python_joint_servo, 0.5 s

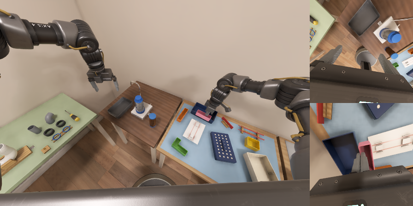R joints 85 44 -109 80 -67 0 -103, 550 -399 94, 0 0 -100, -77 64 0, 1. L joints 118 23 -128 83 -66 28 148, 601 261 310, 0 0 -100, 0 -100 0, 110. Torso joints 783. Base. Camera 128 -3 713, 66 -2 -75, -4 -100 0
right.servo_j([1.480, 0.770, -1.898, 1.399, -1.177, 0.005, -1.805])
right.gripper.move(0.001)
left.servo_j([2.054, 0.396, -2.241, 1.457, -1.153, 0.492, 2.585])
left.gripper.move(0.110)
torso.move(0.783)
base.move(0.000, 0.000, 0.000)

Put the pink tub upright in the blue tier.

right.servo_j([1.469, 0.603, -1.933, 1.058, -1.160, 0.118, -1.966])
right.gripper.move(0.000)
left.servo_j([2.054, 0.397, -2.241, 1.457, -1.153, 0.493, 2.585])
